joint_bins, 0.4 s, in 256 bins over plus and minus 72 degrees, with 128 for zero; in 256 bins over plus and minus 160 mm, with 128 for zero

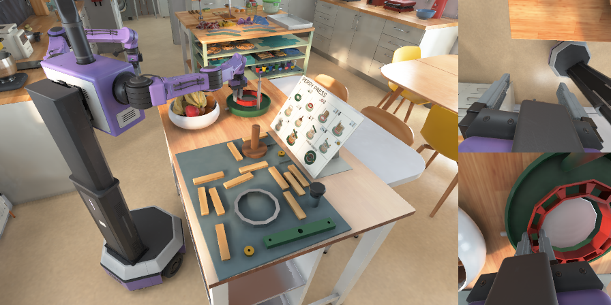R joints 88 32 81 48 -55 -97 -12, 657 -318 972, 0 0 -100, 84 -54 0, 19. L joints 110 59 76 118 -46 -107 43, 441 215 1081, 0 0 -100, -74 -67 0, 94. Torso joints 829. Base. Camera -505 -974 1674, 66 41 -64, 52 -86 -1

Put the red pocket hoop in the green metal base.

127 130 128 130 127 130 126 0 128 128 128 128 128 128 128 255 128 128 128 128
